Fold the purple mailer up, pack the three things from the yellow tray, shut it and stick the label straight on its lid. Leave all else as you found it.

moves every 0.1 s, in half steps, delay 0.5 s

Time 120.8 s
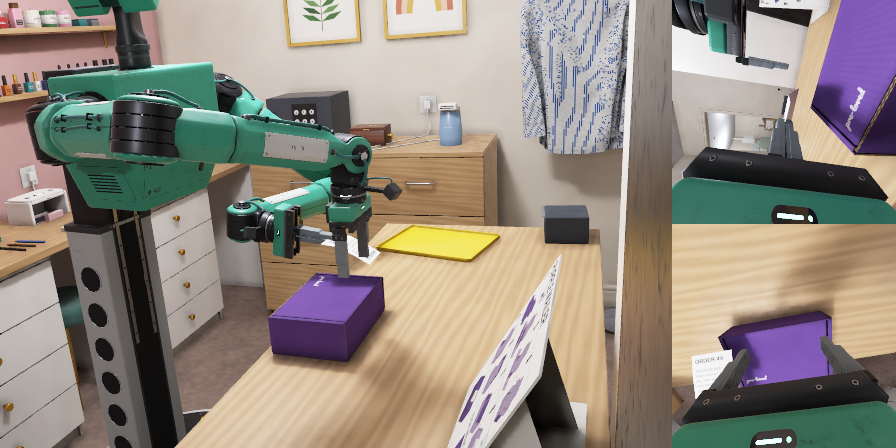C517 R501605541500600500464500407105e426528492 L488606577593515465486599505000e492603667

L481512453
hold
L500502500
hold
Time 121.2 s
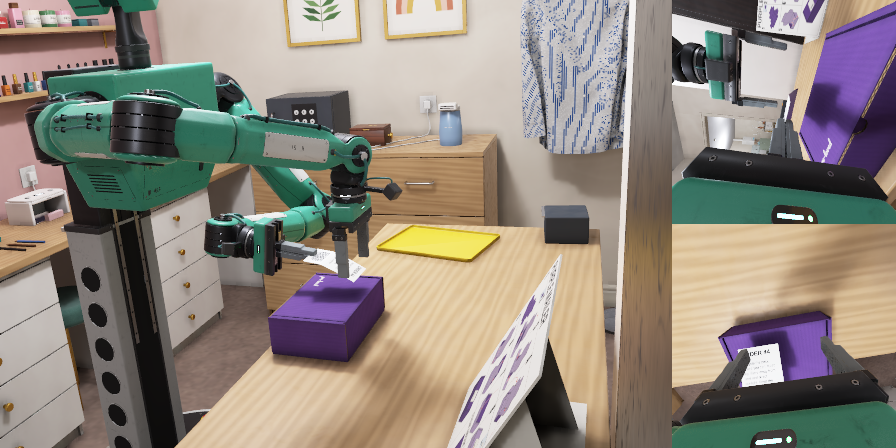C517 R501605541500600500464500407105e426528492 L479609557593515465486599505000e472618656

hold
hold
hold
L499502504
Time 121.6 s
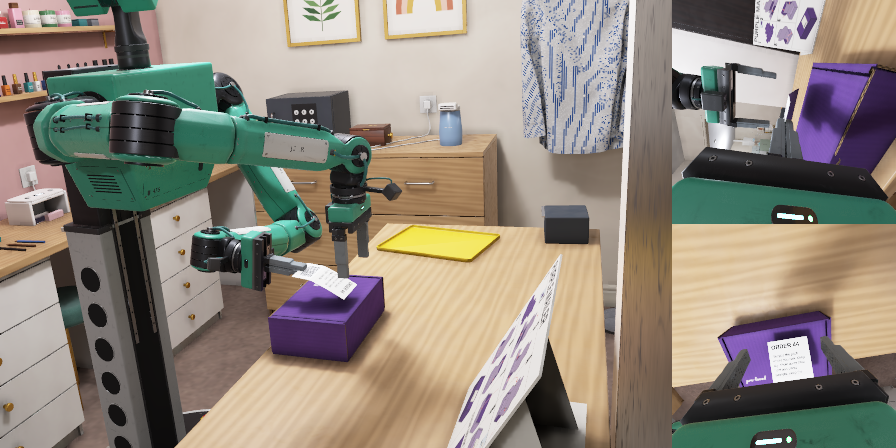C517 R501605541500600500464500407105e426528492 L477611550593514465487599505000e467619651

hold
hold
hold
R490518508501500498475 L497516508
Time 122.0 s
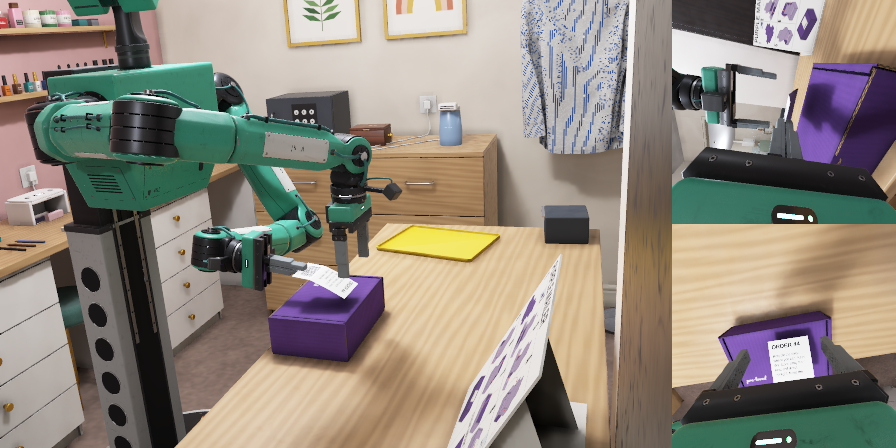C517 R501605541500600500464500407105e426528492 L477610550592514465487599505000e467619652

R479534512501500498460 L495532511500498500500
R476542513500500500460 L492540512
R479540510500500500463 L492540509500498500500
R482540509 L493542507
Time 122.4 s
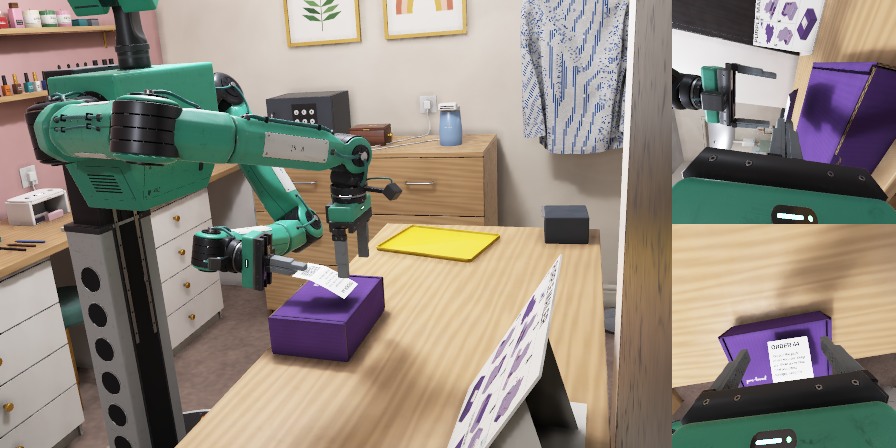C517 R501605541500600500464500407105e426528492 L477611551592514465487599505000e467619652

R483538507 L495536504
R487538508e503512502 L496524502
R491536506
R497534505 L498504503
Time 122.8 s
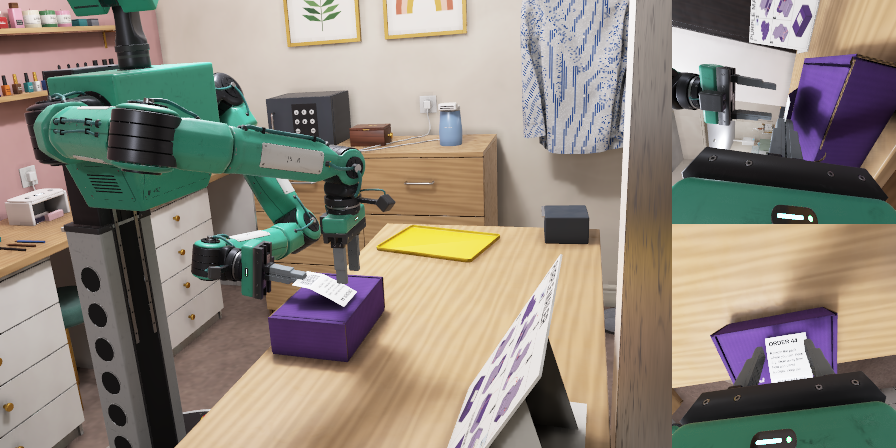C517 R497613543500600500464500407040e425532491 L476618552593514466487599505000e465621654

R496530502
R496520502
hold
hold
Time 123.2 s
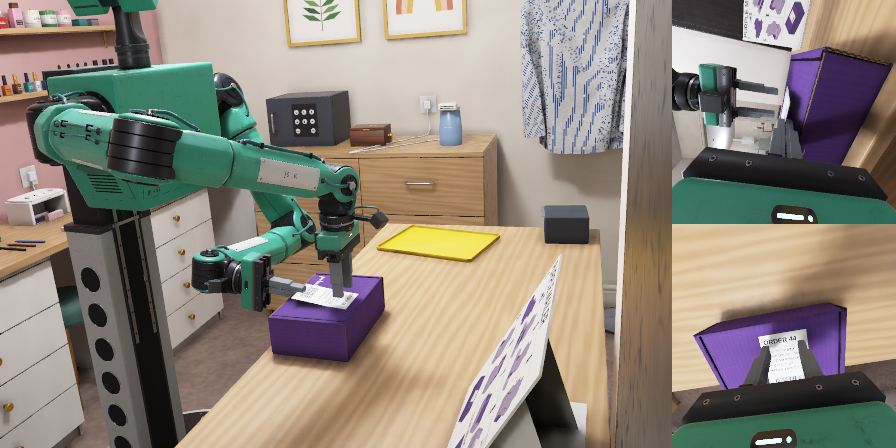C517 R495620544500600501464501407040e425535491 L475623553593514466487599505000e463622655

L499498502500500500513
L498496503
L489498505
L476500510
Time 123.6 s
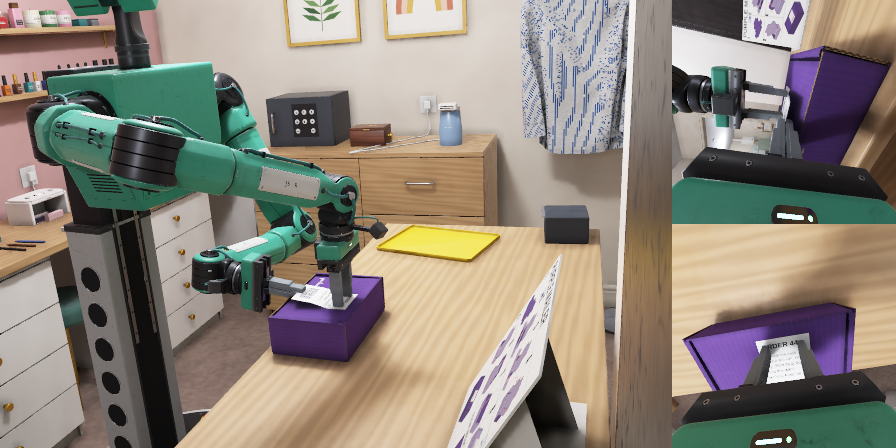C517 R494624544500600500464500407040e425537491 L475623553593514466487599505000e463622655

R499506502 L452500520
R499502502 L436498526e449528514
R499492502 L425494528e418540524
R496482502 L418490531e403540528
